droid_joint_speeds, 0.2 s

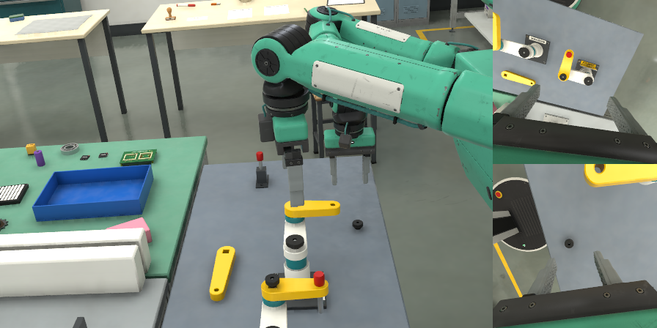R joints 108 36 -100 130 -79 82 8, 403 -100 154, 1 0 -100, 100 -10 1, 61. L joints 141 43 -121 90 -55 98 -142, 567 299 399, 0 0 -100, 0 100 0, 110. Torso joints 576. Base. Camera 630 1148 888, 1 -88 -47, -99 4 -10

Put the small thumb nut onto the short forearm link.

[-0.25, 0.17, -0.11, 0.29, -0.39, -0.10, -1.52, 0.45, 0.00, 0.00, 0.00, 0.00, 0.00, -0.01, 0.00, 0.00, 0.003, 0.000, 0.000, 0.00]
